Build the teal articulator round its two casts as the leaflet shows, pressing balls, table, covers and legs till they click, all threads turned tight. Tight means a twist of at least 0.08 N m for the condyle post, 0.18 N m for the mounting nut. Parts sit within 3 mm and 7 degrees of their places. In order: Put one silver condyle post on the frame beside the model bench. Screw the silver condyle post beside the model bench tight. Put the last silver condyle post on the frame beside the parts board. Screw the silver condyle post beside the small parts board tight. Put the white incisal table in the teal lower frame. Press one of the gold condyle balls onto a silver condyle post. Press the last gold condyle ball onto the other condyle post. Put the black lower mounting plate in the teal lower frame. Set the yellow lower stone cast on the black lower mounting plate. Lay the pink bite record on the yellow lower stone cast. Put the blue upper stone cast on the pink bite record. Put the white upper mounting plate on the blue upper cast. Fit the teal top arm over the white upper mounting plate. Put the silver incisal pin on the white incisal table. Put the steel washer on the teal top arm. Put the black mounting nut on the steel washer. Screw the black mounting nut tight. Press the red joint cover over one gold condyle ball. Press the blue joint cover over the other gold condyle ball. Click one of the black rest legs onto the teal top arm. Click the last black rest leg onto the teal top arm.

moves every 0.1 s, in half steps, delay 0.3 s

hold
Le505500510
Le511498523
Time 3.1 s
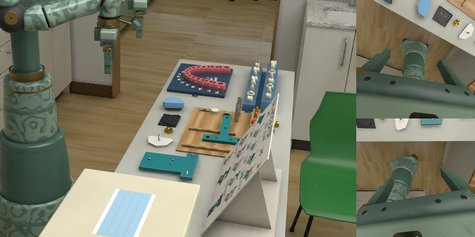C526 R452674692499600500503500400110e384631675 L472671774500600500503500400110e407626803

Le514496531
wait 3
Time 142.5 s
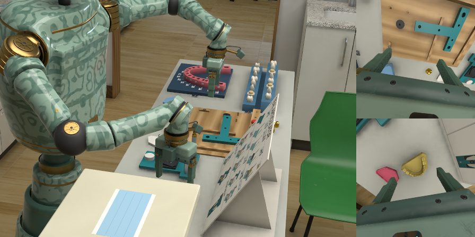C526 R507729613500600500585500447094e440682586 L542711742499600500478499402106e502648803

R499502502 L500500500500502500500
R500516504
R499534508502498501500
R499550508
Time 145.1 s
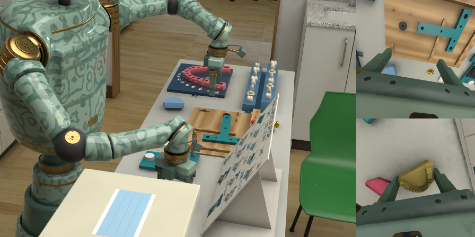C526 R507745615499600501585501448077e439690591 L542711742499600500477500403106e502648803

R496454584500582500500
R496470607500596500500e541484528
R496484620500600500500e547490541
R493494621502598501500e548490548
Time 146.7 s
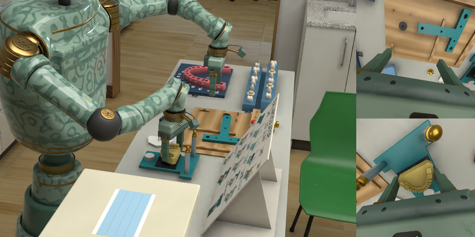C526 R505736664499600501450501413077e458683609 L542711742499600500477500403106e502648803

R499508502
R498508499
R498508499
R498506499
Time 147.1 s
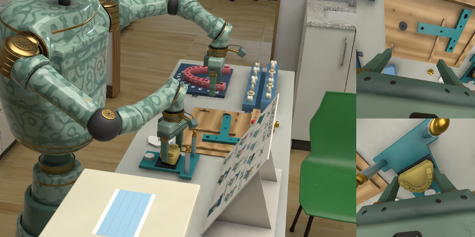C526 R505738665501600499451500413077e458683610 L542711742499600500477500403106e502648803

R500498500
hold
hold
hold
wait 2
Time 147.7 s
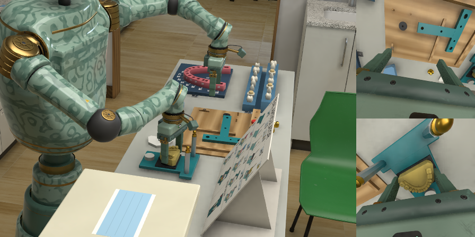C526 R505739665501600499451500413077e458684610 L542711742499600500477500403106e502648803

R498498499500500500510
R498500499
hold
hold
hold
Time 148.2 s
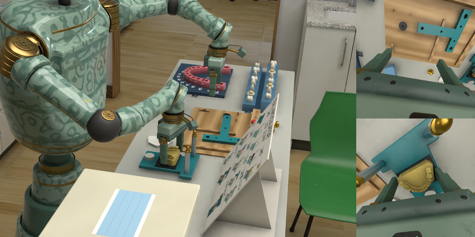C526 R505739665501600500451500413087e458684610 L542711742499600500477500403106e502648803

R499498502500500500490
hold
hold
hold
hold
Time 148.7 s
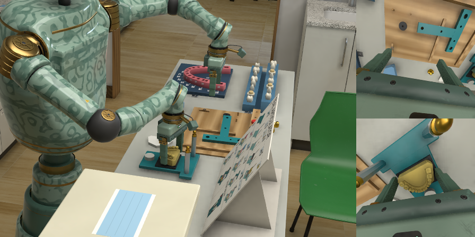C526 R505739665501600500451500413077e458684610 L542711742499600500477500403106e502648803

R498498499498500499515
hold
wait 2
R500470500
R498438495
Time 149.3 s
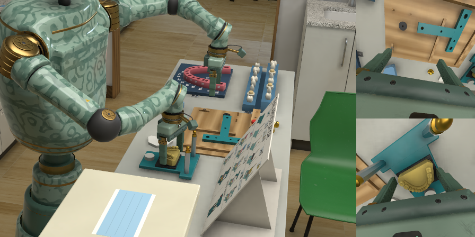C526 R505739665501600499451499413093e458684610 L542711742499600500477500403106e502648803

R484422468502498501500
R468422437502496501497
R453448408502496501500e454470412
R445480390501496503500e430492408
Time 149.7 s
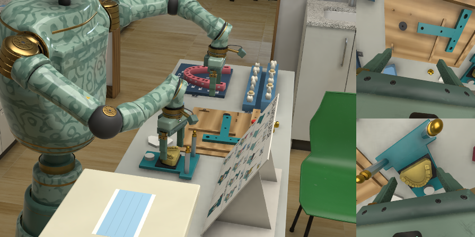C526 R505732665501600499451500413093e459680608 L542711742499600500477500403106e502648803

R444508383e415506415
R443524385499496504500e405516424
R447552397499496504500
R458574414499496502500
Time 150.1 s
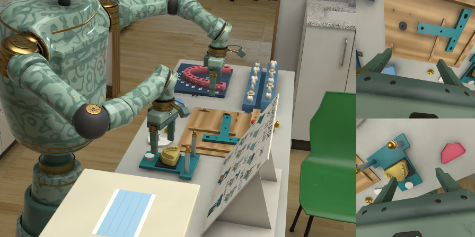C526 R496721647502600500453501412090e450673590 L542711742499600500477500403106e502648803

R475574448499496502500
R489556479
R496532492
hold
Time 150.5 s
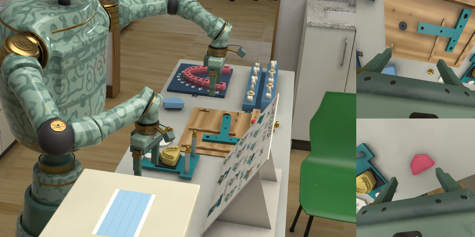C526 R485732625500600501456501410090e430679578 L542711742499600500477500403106e502648803

R498500499
hold
hold
hold
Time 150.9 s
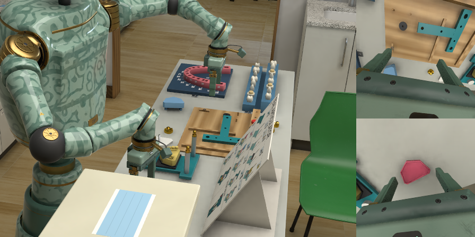C526 R484739622500600500457500410090e426683578 L542711742499600500477500403106e502648803

R500514500500502500500
R500530500500504500500
R500534500
R500526500500502500500
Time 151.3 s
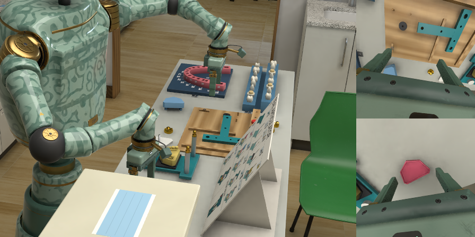C526 R484740622500600500456500410090e426683578 L542711742499600500477500403106e502648803

R499514502
hold
hold
R500502500500500500460
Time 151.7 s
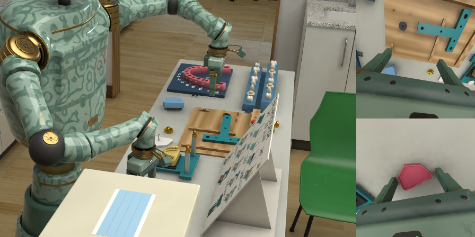C526 R484746622499600500455500411089e426687579 L542711742499600500477500403106e502648803

R500502500500500500460
R500502500500500500460
R500502500500500500490
R500502500500500500490
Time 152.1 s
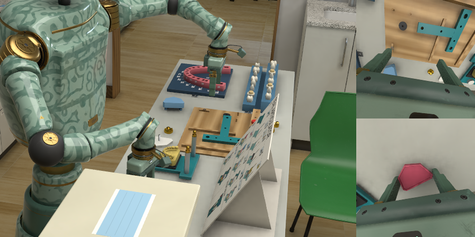C526 R484746622499600501455500411074e425687579 L542711742499600500477500403106e502648803

R498502499500500500490
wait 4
R500496500
R500488500500494500500
R500470504500468500500
R503456510500438500500e511490498
R509452521500416500500
R516452532500406500500
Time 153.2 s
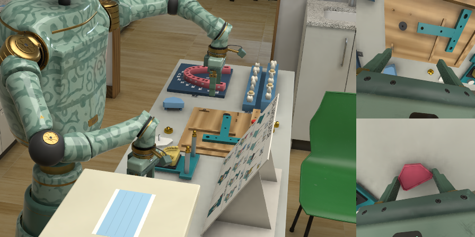C526 R484745622499600500459500409074e426686579 L542711742499600500477500403106e502648803

R519456541500400500500
R522466549500400500500
R525474552501402498500e542508535
R525480554501402498500e540514541
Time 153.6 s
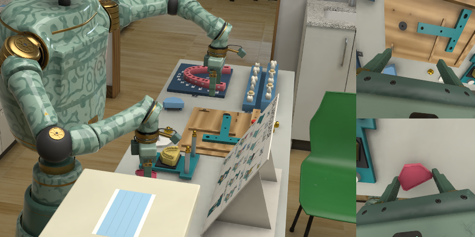C526 R487733628500600501532501405074e433683581 L542711742499600500477500403106e502648803

R524484556500402500500e541512543
R526486557500400500500e542512548
R528490557501400498500e539516551
R527494559501398498500e537518556
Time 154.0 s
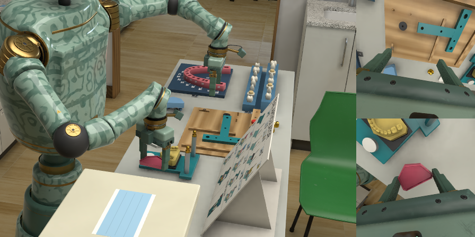C526 R493728640499600501588501453074e442685589 L542711742499600500477500403106e502648803

R526496557500400500500e533518559
R528494557500400500500e532516563
R528498557500400500500e529518564
R525502554501406498500e525512559
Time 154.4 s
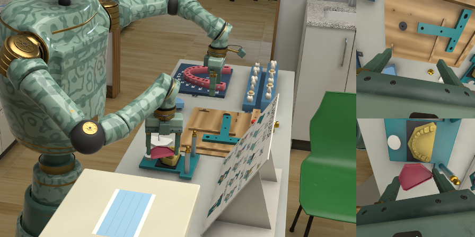C526 R499727653498600501596501527074e450688602 L542711742499600500477500403106e502648803

R517508540501428498500e517504540
R511512523500454500500e507504526
R505508510502476501500
R501502503
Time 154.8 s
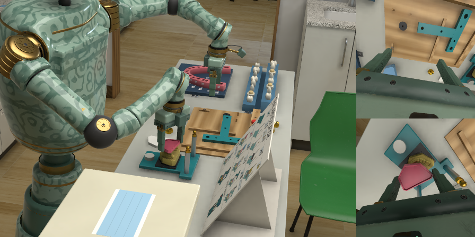C526 R504727664498600501559501581074e456690614 L542711742499600500477500403106e502648803

R498500499501500498500
hold
hold
hold
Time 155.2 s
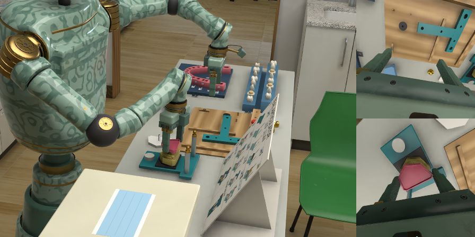C526 R505729665497600501550500587074e456691616 L542711742499600500477500403106e502648803

R500502500496500494500
R500506500492500486500
R498510499490500486500
R498510499495500492500
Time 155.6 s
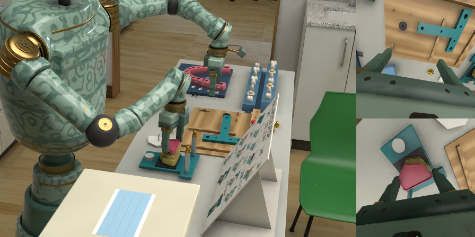C526 R505729665498600501550500586074e456691615 L542711742499600500477500403106e502648803

R498510499
R500510500
R500508500
hold
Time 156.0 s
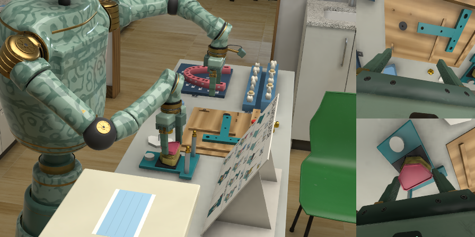C526 R505731665506600496550500587074e454694615 L542711742499600500477500403106e502648803

R500498500
hold
hold
R498500499
hold
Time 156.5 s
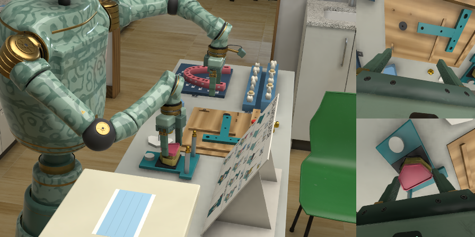C526 R505732665506600496550500587074e454694616 L542711742499600500477500403106e502648803

hold
R499500502500500500510
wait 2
R498498499
R498498499500500500506
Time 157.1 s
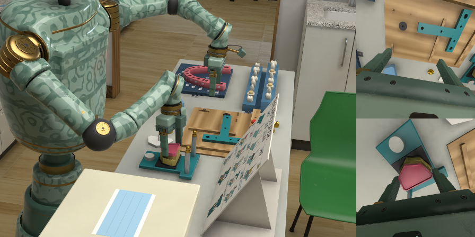C526 R505732665506600496550500586084e454694616 L542711742499600500477500403106e502648803

hold
hold
hold
R500488500 L485504511500516500488
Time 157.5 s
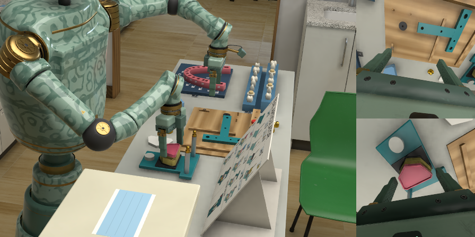C526 R505732665506600496550500586090e454694616 L542711742499600500477500403106e502648803

R497474497 L469510525500536500500
R480458473 L450516541500558500500
R463448444501500503500 L437522553500576500500
R450452417 L429526559500586500500
R442464404503502503500e450474406 L426528560500588500500
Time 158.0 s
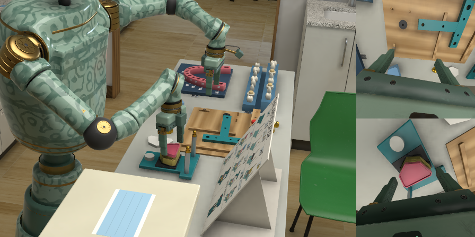C526 R504728664506600496550500587090e454691612 L538713746499600500460500409094e497650808

R437472395502500505500e433480406 L426534562500592500500
R435476394e424480412 L428538561499592502500
R435480394500500504500e415480419 L432544556499590502500
R435484394502502505500e408482427 L441548548500584500500
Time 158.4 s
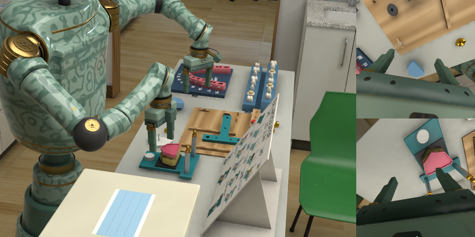C526 R495720649505600497551499586090e448685596 L525718757500600500417499444094e485651818

R434486392502500505500e400482435 L460544534500566500500
R434486392500500504500e394482446 L478536519500546500500
R437486395500500504500e397480457 L491520507502524501500
R439488400500500504500
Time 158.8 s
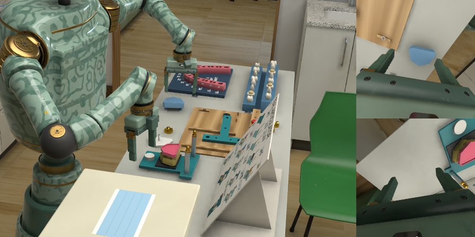C526 R482715626503600499551499586090e430682579 L510728769499600499400499508094e469651826

R450492422
R465494444
R483498472499500502500
hold
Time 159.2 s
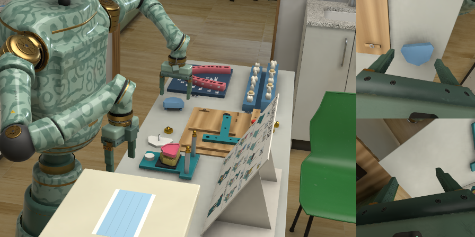C526 R468712604501600500550499586090e408678569 L507733772499600500404499529094e468651826

hold
hold
hold
hold
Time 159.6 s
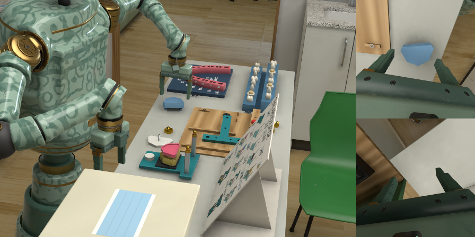C526 R464712596500600500550500586090e400675567 L507733772499600500404499529094e468651826

L498518499
L496538499
L498540499
L500532500
L500518500
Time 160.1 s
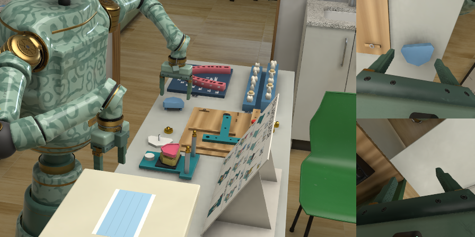C526 R464712596500600500550500586090e400675567 L507734772499600500404499529094e468651826

hold
L498500499
L500500500500500500460
L500500500500500500460
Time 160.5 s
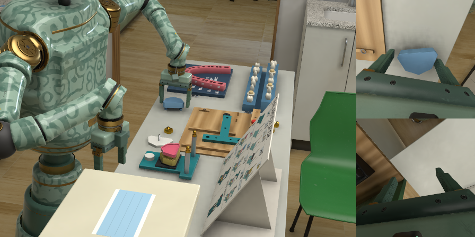C526 R464712596500600500550500586090e400675567 L507741772499600500404499529094e472652825

L500498500500500500460
L500498500500500500490
L500498500500500500490
L498500499500500500490
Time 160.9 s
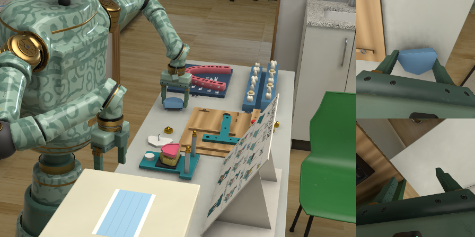C526 R464712596500600500550500586090e400675567 L507741772498600500404498529077e472652825

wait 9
L498492499
L498484495498498499500
L499468470500486500500
L500456438500474500500
L498458408500466500500
L497466388500458500500
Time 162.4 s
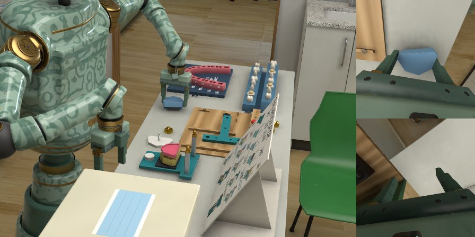C526 R464712596500600500550500586090e400675567 L507740771498600499404499528077e471652825

L497472377500456500500e608508429
L498476375500456500500
L499480376500456500500
L498482375497454501500
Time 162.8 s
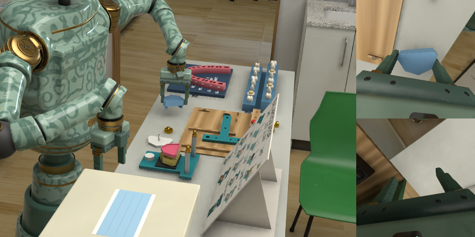C526 R464712596500600500551500586090e400675567 L506731753499600500400499504077e484654818

L496482373497454501500
L496484375498454499500
L496486375498454499500
L496488375497456501500
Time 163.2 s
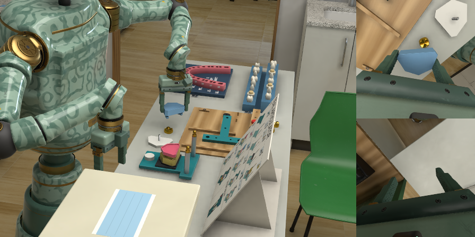C526 R464712596500600500550500586090e400675567 L506727726499600500404499471077e507654796

L498488375497456501500
L498488375496456499500
L499488378496456499500
L499490384498458499500
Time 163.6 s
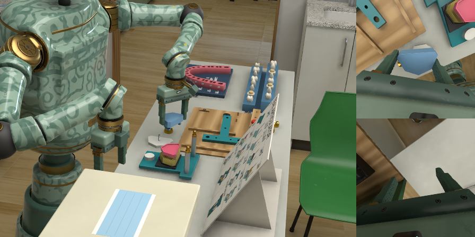C526 R464712596500600500550500586090e400675567 L505724698499600500419499441077e519652767

L499496410498468499500
L499502444498480499500
L503504475497490501500
L502502494497496501500
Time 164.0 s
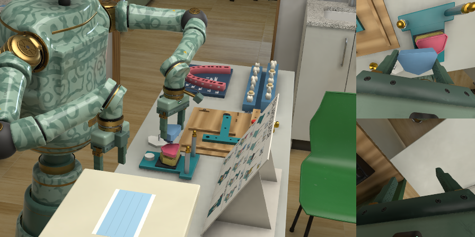C526 R464712596500600500550500586090e400675567 L504722669500600500445500417077e519649736

hold
hold
hold
L501504503
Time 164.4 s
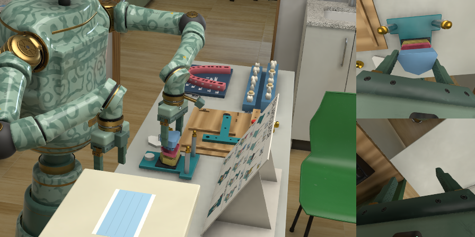C526 R464712596500600500550500586090e400675567 L504723664500600499450499413077e519649734

L503508503
L504510501501500498500
L502508501
L500508500
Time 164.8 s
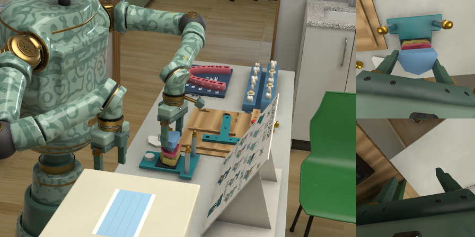C526 R464712596500600500550500586090e400675567 L505724664500600499451499413077e519650734

L498508499
L498506499
hold
L500498500
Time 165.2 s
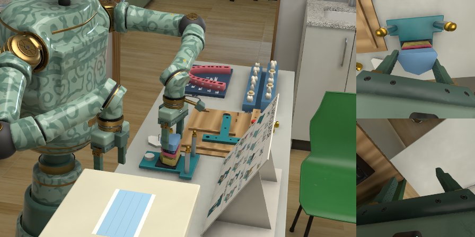C526 R464712596500600500550500586090e400675567 L505726664500600499451499413077e519651734

hold
hold
hold
hold
hold
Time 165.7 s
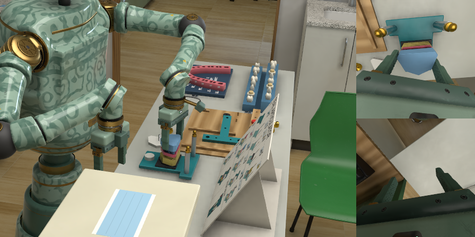C526 R464712596500600500550500586090e400675567 L505726664500600499450499413077e518651733

L499500502500500500510
hold
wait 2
L498498499498500499506
hold
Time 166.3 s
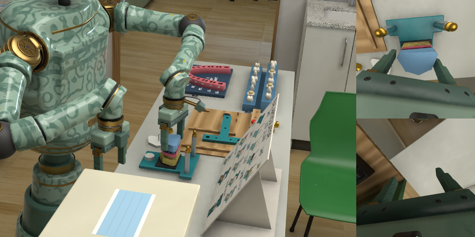C526 R464712596500600500550500586090e400675567 L505726664500600499450499413087e518651734

L499498502500500500500
hold
L500500500
L500500500
hold
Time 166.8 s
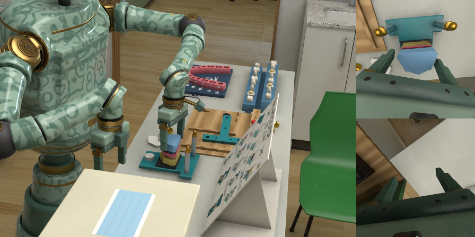C526 R464712596500600500550500586090e400675567 L505726664500600498450499413093e519651734

L500488500
L500468500
L496440511500496500490
L489408530500490500500
L481414563502486501500
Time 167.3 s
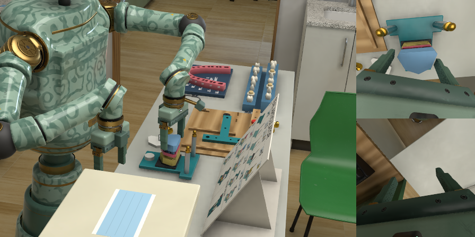C526 R464712596500600500550500586090e400675567 L505723664501600498450499413093e519649734

L469452600502484501500
L464498619502482501500
L463542616501482503500
L468580597503482503500
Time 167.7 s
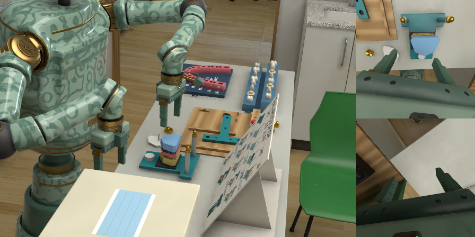C526 R464712596500600500550500586090e400675567 L502708674501600498458499409083e519638741

L477608568503484503500e503576544
L487608540502486501500
L495584519502488501500
L497552507500492500500
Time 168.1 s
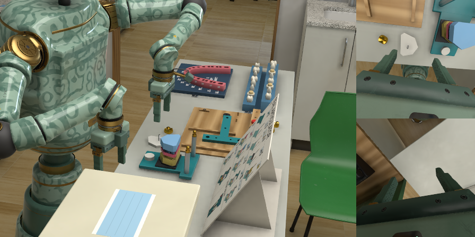C526 R464712596500600500551500586090e400675567 L495720696500600499470499405083e520640760

L497520501
L497504501
hold
hold
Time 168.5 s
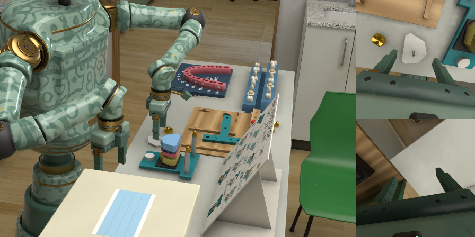C526 R464712596500600500550500586090e400675567 L494736700500600500477500403083e520654763

L500520500
L502540501
L499546502
L499538502
